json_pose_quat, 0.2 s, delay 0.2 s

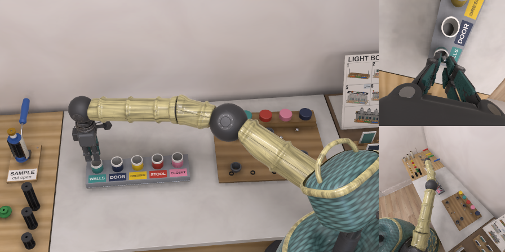R 913 251 122, -1 0 -100, -86 51 1, 15. Base. Camera -207 633 1551, 54 -39 -75, -59 -81 0
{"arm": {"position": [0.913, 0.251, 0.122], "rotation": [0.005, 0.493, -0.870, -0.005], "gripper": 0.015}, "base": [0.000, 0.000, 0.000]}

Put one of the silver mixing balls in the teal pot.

{"arm": {"position": [0.920, 0.257, 0.122], "rotation": [0.000, 0.493, -0.870, -0.001], "gripper": 0.013}}
